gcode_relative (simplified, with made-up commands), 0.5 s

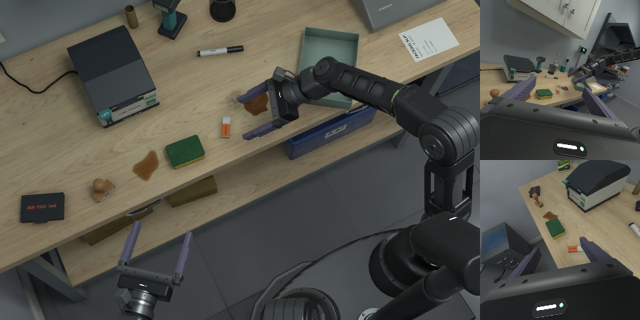R 560 32 146, 27 70 -66, 93 -36 -1, 93. L 367 350 227, 74 -67 -7, -66 -74 9, 110. Camera -39 369 1577, 33 -17 -93, -48 -88 0

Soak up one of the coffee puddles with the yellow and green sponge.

T1 G91 G1 X29.3 Y101.4 Z-53.5 A-3.1 B0.7 C13.1 S93.0
T2 G91 G1 X0.1 Y0.5 Z-0.2
